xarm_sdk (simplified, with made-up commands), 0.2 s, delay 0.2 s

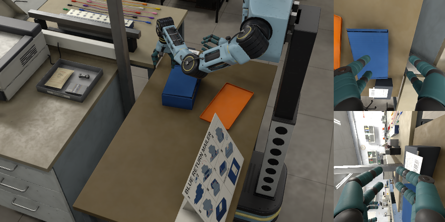R 382 -291 161, 100 -3 -9, -9 0 -100, 25, tips 19 -20 131, 19 21 131, -19 20 131, -19 -21 131. L 509 2 233, 6 0 -100, 99 8 6, 75, tips 19 46 131, 19 -45 131, -19 -45 131, -19 46 131. Base. Camera -50 1432 1491, 25 -64 -72, -94 -33 -4
right.set_servo_cartesian([382.0, -291.0, 161.4, -95.0, 0.1, -91.5])
right.set_gripper_position(191)
right.move_thumb(18.6, -20.5, 131.1)
right.move_index(18.6, 20.8, 130.9)
right.move_middle(-18.6, 20.4, 130.7)
right.move_ring(-18.6, -20.8, 130.8)
left.set_servo_cartesian([508.8, 1.8, 233.3, 176.8, 0.0, 94.8])
left.set_gripper_position(573)
left.move_thumb(18.7, 46.1, 131.0)
left.move_index(18.6, -45.4, 131.4)
left.move_middle(-18.6, -45.4, 131.2)
left.move_ring(-18.6, 45.7, 131.2)
base.move(0.0, 0.0, 0.0)

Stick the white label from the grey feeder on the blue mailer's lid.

right.set_servo_cartesian([381.9, -291.0, 132.5, -95.0, 0.2, -91.5])
right.move_thumb(18.6, -20.9, 130.6)
right.move_index(18.6, 20.1, 131.4)
right.move_middle(-18.6, 20.5, 131.0)
right.move_ring(-18.6, -20.4, 131.1)
left.set_servo_cartesian([508.3, 1.8, 203.9, 176.8, 0.1, 94.8])
left.set_gripper_position(577)
left.move_thumb(18.7, 46.3, 131.0)
left.move_index(18.6, -45.8, 131.4)
left.move_middle(-18.6, -45.7, 131.2)
left.move_ring(-18.6, 46.0, 131.2)
base.move(0.0, -0.1, 0.0)
